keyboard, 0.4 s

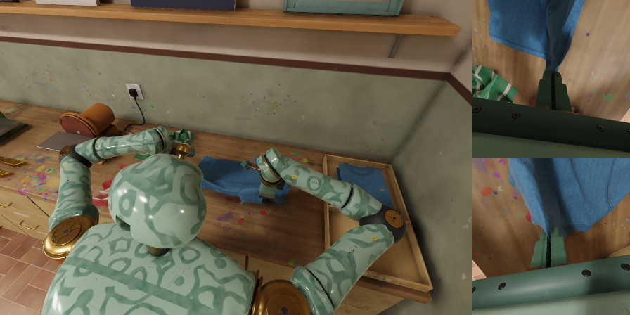R 105 614 484, 5 95 32, 28 -32 91, 4. L -221 611 583, 13 95 29, -27 32 -91, 2. Base. Camera 738, -1 68 73, 100 1 0

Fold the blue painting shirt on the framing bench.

R> a14 f28 s45 k9 j1 x4 L> a13 f28 s44 k8 j3 x2
